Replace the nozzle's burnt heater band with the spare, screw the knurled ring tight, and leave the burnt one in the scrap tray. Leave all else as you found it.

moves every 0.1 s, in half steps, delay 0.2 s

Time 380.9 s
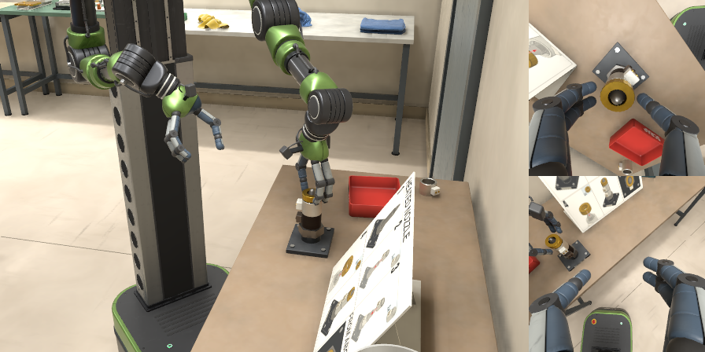C527 R464626535540577450422500438073t500454646i512545647m488545647e381599624 L526656539501600493468507594057t500537646i512464647m488464646e506569604

L502498504501656496500
L502498504501658496500
L502498504500658497500
L500498503500658497500
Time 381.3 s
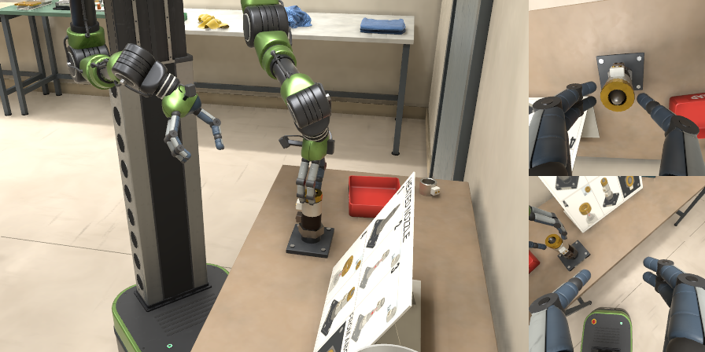C527 R464626535540577450422500438073t500454646i512545647m488545647e381599624 L526656539495600494549508587057t500537646i512464647m488464646e500573607

L502498501498658496500
L502498501498658496500
L502498501497658497500
L502498501497656497500
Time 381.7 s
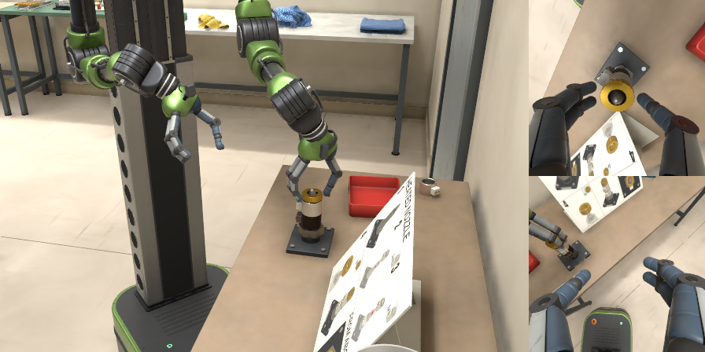C527 R464626535540577450422500438073t500454646i512545647m488545647e381599624 L526655539492600499598508520057t500537646i512464647m488464646e494583617

L500498500496652499500
L501496498494634498500
L501496498494610498500
L501496498494572498500
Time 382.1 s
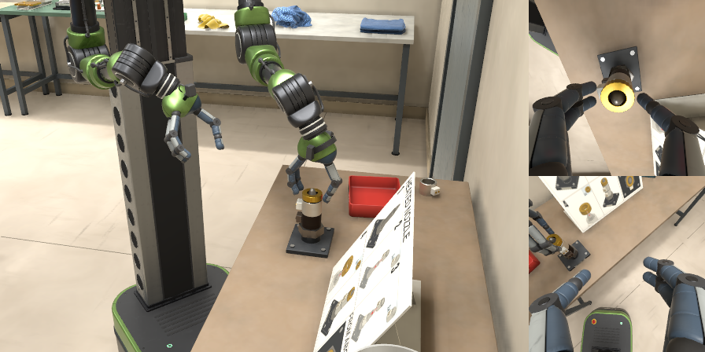C527 R464626536540577450422500438073t500454646i512545647m488545647e381599624 L526656539494600506580508440057t500537646i512464647m488464646e493590629

L502498501497540500500
hold
hold
hold
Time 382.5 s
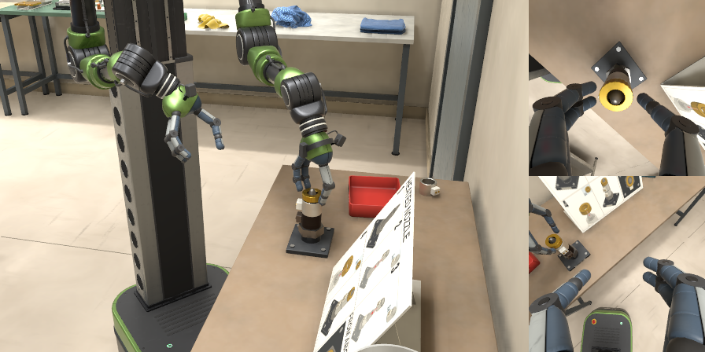C527 R464626535540577450422500438073t500454646i512545647m488545647e381599624 L526655538497600505550506414057t500537646i512464647m488464646e494592633

hold
L499498502500496500500t500496500i500504500m500504500
L499500502500492500500t500488500i500512500m500512500
L499500502500482500500m500512500
L499500502500470500500t500492498i500506499m500506499
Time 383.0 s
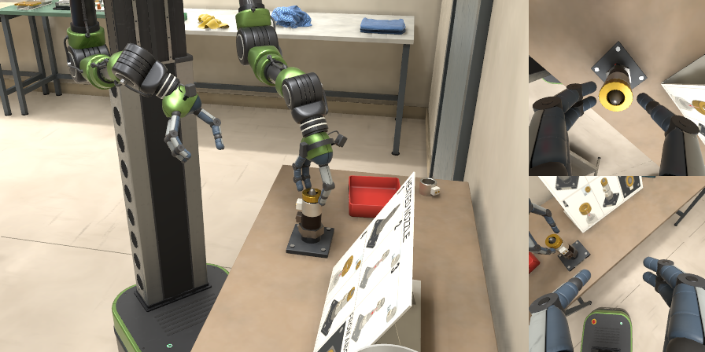C527 R464626535540577450422500438073t500454646i512545647m488545647e381599624 L526655538496600505549506413055t500537646i512464647m488464646e494592633

L500498503500444500500t500482494i500513496m500513496
L500498503500416500500t500471488i500522493m500522493
L499498504500384500500t500469487i500524492m500524492
L499496504501362498500t500469487i500525492m500526492
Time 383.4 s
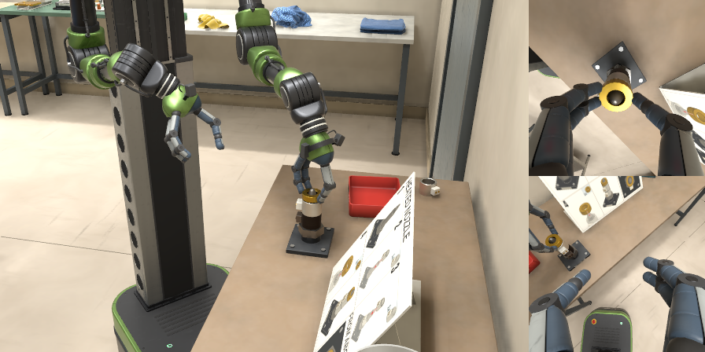C527 R464626536540577450422500438073t500454646i512545647m488545647e381599624 L526656539495600505561507421038t500528645i512473646m488472646e493592632

L499496504501348498500i500524492
L497496503501342498500t500469487
L497496503501338498500
L497496503503338497500
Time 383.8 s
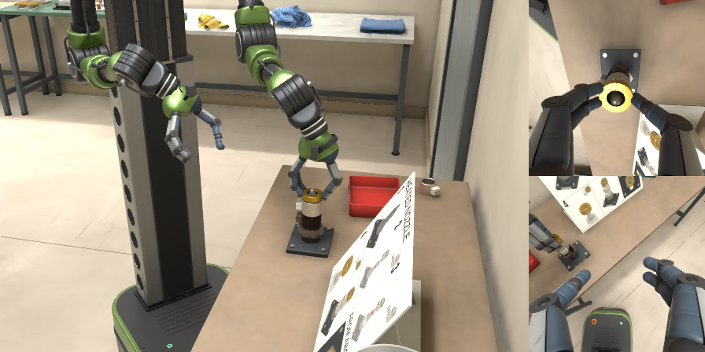C527 R464626535540577450422500438073t500454646i512545647m488545647e381599624 L526656539492600501597508476036t500527644i512474646m488473646e493589626

L499496502504338498500
L499496502503338500500
L499496502503338500500
L499496502502338501500
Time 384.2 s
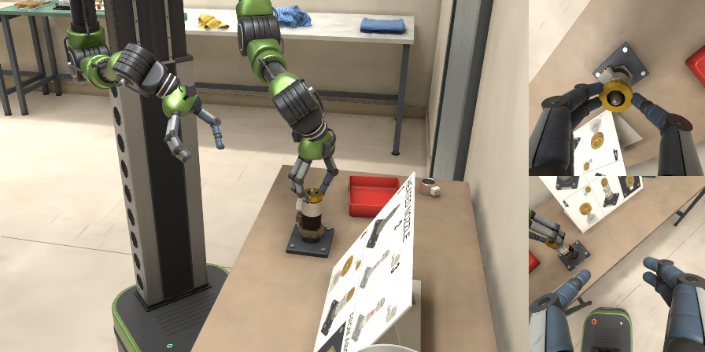C527 R464626536540576450422500438073t500454646i512545647m488545647e381599624 L526656539494600495581508559036t500527644i512474646m488473646e496580614

L499496502503338503500
L499496502503338503500
L499496502503338503500
L499496502500338503500
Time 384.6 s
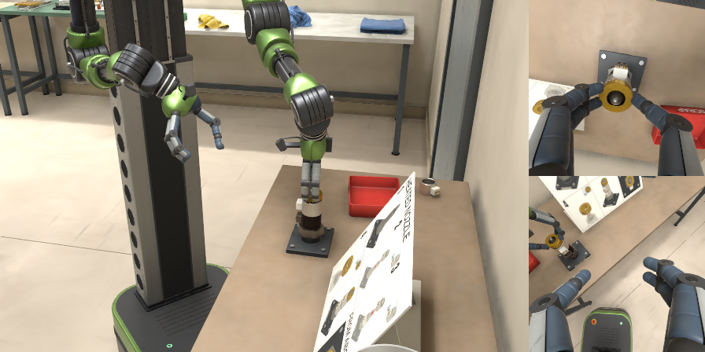C527 R463626536540576450422500438073t500454646i512545647m488545647e381599624 L526656539500600492507508599036t500527644i512474646m488473646e502571604

L500496500500338503500
L500496500499338504500
L500496500499338504500
L502496501497338503500
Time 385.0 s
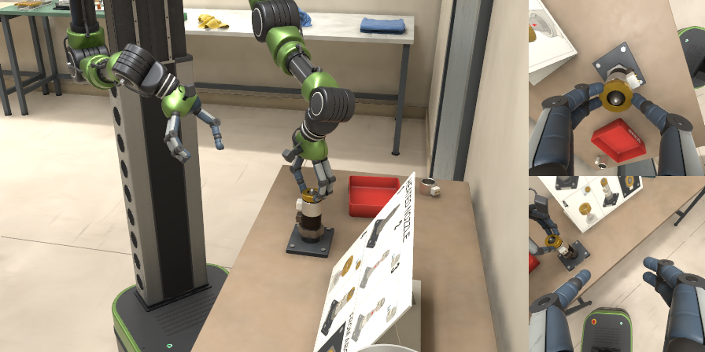C527 R463626535540577450422500438073t500454646i512545647m488545647e381599624 L526655539506600496428507569036t500527644i512474646m488473646e506571606

L502496501497338503500
L502496501497338503500
L502498501497338503500
L500498503497338500500
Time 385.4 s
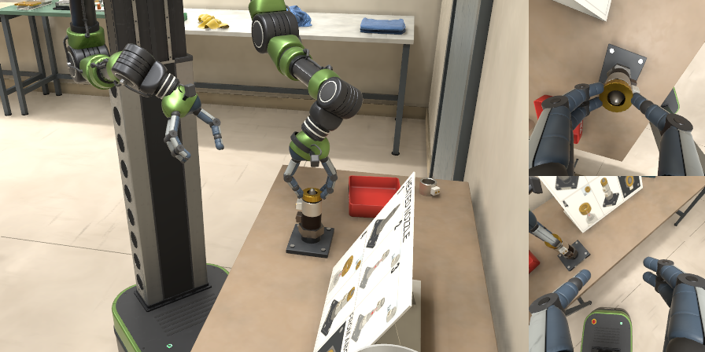C527 R463626535540577450422500438073t500454646i512545647m488545647e381599624 L526655539507600501401507490036t500527644i512474646m488473646e505581617

L500496503497336500500
L500496503497340500500
L500496503494360501500
L500496503496386499500
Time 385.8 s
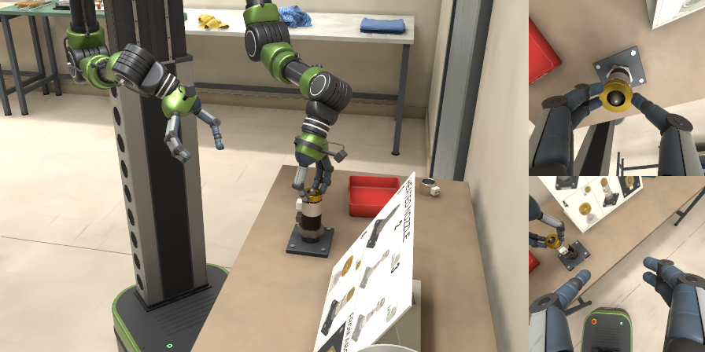C527 R464626535540577450422500438073t500454646i512545647m488545647e381599624 L526655538503600508454508412036t500527644i512474646m488473646e499590630

L499496502496426499500
hold
hold
L499498502498494499500
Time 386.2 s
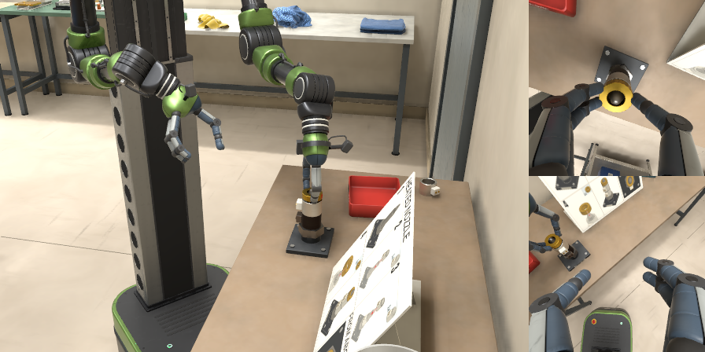C527 R464626535540577450422500438073t500454646i512545647m488545647e381599624 L526655538498600507508507401036t500527644i512474646m488473646e496592634

hold
hold
hold
L497496503498498499500t500476492i500518495m500520494
